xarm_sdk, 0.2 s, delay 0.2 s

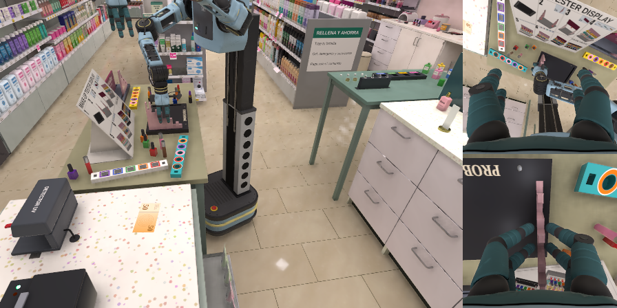R 384 92 975, 2 4 -100, 37 93 4, 16, tips 19 -16 130, 19 17 131, -19 17 131, -19 -16 131. L 502 89 1382, 0 0 -100, 0 -100 0, 112, tips 19 66 131, 19 -66 131, -19 -66 131, -19 66 131. Base. Camera 737 1251 1610, -44 -69 -58, -85 52 3
right.set_servo_cartesian([384.5, 92.0, 974.6, 177.7, 0.3, 158.3])
right.set_gripper_position(124)
right.move_thumb(18.6, -15.8, 130.2)
right.move_index(18.6, 16.7, 131.1)
right.move_middle(-18.6, 16.5, 131.0)
right.move_ring(-18.6, -15.6, 130.6)
left.set_servo_cartesian([502.3, 89.1, 1382.0, -180.0, 0.1, 0.0])
left.set_gripper_position(850)
left.move_thumb(18.6, 66.1, 131.0)
left.move_index(18.6, -66.1, 131.0)
left.move_middle(-18.6, -66.1, 131.0)
left.move_ring(-18.6, 66.1, 131.0)
base.move(0.0, 0.0, 0.0)

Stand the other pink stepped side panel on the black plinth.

right.set_servo_cartesian([378.2, 91.3, 1029.0, 177.7, 0.3, 159.9])
right.set_gripper_position(160)
right.move_thumb(18.6, -18.7, 131.1)
right.move_index(18.6, 19.3, 131.1)
right.move_middle(-18.6, 19.1, 131.0)
right.move_ring(-18.6, -19.0, 130.6)
left.set_servo_cartesian([502.3, 89.3, 1381.8, -180.0, 0.0, 0.0])
base.move(0.0, 0.1, 0.0)
